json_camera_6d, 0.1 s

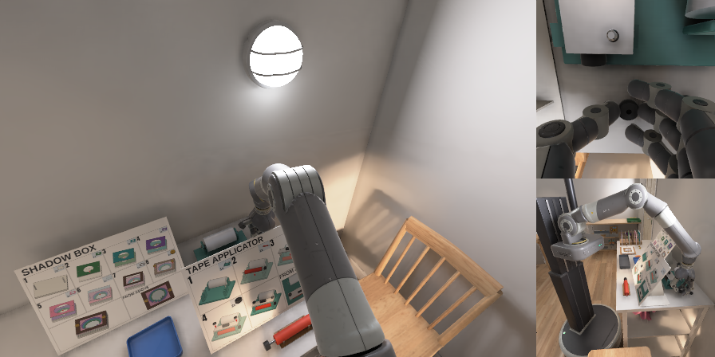R -20 252 1097, 0 77 64, -45 -57 69, 19, tips 0 -19 175, 30 11 176, 0 24 180, -30 11 175. Base. Camera 937, 0 -77 -64
{"arm": {"position": [-0.020, 0.252, 1.097], "rotation": [-0.892, 0.286, -0.349, -0.451, -0.569, 0.687], "gripper": 0.019, "thumb": [0.000, -0.019, 0.175], "index": [0.030, 0.011, 0.176], "middle": [0.000, 0.024, 0.180], "ring": [-0.030, 0.011, 0.175]}, "base": [0.000, 0.000, 0.000]}

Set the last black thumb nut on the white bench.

{"arm": {"position": [-0.020, 0.262, 1.106], "rotation": [-0.893, 0.287, -0.346, -0.449, -0.571, 0.687], "gripper": 0.004, "thumb": [0.000, -0.009, 0.171], "index": [0.030, 0.011, 0.176], "middle": [0.000, 0.006, 0.174], "ring": [-0.030, 0.011, 0.175]}, "base": [0.000, 0.000, 0.000]}
